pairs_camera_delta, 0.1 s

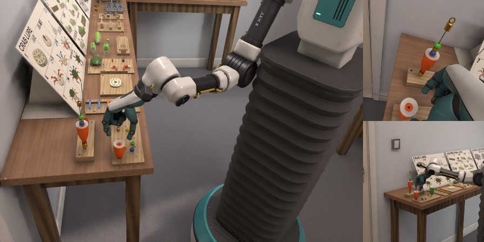R -182 37 884, -14 91 40, -98 -17 6, 29, tips 15 16 125, 15 78 125, 6 44 74, -10 40 66, -21 39 59. Base. Camera 691, 10 -78 -62

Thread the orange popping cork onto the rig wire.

position x=+4 y=+6 z=-7 rotation rx=+0.6 ry=+0.0 rz=+0.0 grip=+1 thumb thumb_x=+0 thumb_y=+0 thumb_z=+0 index index_x=+0 index_y=+0 index_z=+0 middle middle_x=+0 middle_y=+0 middle_z=+0 ring ring_x=+0 ring_y=+0 ring_z=+0 little little_x=+1 little_y=+0 little_z=+0 | base forward=+0 left=+0 turn_left=+0.0
